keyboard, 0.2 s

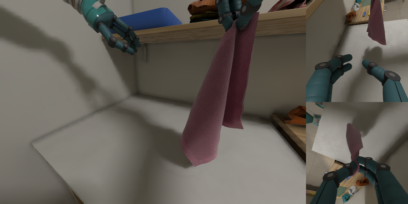R 156 -62 229, 19 98 10, -10 -8 99, 0, tips 0 -7 147, 12 7 147, -12 6 148. L -66 -25 360, 74 67 5, -27 36 -89, 22, tips 0 20 146, 12 -19 146, -12 -19 147. Base. Head 26 24. Camera 1074, 0 41 91, 100 0 0

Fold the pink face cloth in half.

-
